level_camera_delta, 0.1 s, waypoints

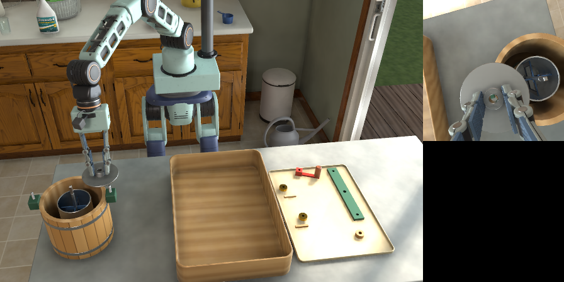R -324 816 935, 4 97 -25, -99 1 -15, 28. Base. Camera 1092, 0 61 79, 100 0 0

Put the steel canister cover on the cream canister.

R431497487499493501472 B500500500
